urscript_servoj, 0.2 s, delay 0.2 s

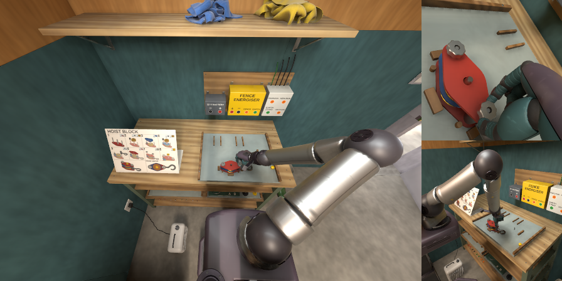R joints 54 60 42 120 8 -6 -77, 466 -15 87, -1 1 -100, 81 58 0, 11, tips 15 29 124, 15 65 126, 6 44 63, -10 42 56, -22 41 51. Torso joints 825. Base. Camera 18 155 866, 63 2 -78, 3 -100 0
servoj([0.9409, 1.0454, 0.7349, 2.0877, 0.1355, -0.1044, -1.3481])
rq_move(226)
set_thumb([0.015, 0.029, 0.124])
set_index([0.015, 0.065, 0.126])
set_middle([0.006, 0.044, 0.063])
set_ring([-0.010, 0.042, 0.056])
set_little([-0.022, 0.041, 0.051])
set_torso([0.825])
set_base([0.000, 0.000, 0.0000])

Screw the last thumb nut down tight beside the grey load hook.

servoj([0.7831, 1.0583, 0.7662, 2.2315, 0.5772, -0.7738, -1.0014])
rq_move(255)
set_thumb([0.016, 0.040, 0.121])
set_index([0.017, 0.052, 0.122])
set_middle([0.006, 0.045, 0.063])
set_ring([-0.011, 0.043, 0.055])
set_little([-0.021, 0.041, 0.052])
set_torso([0.826])
set_base([0.000, 0.000, -0.0001])
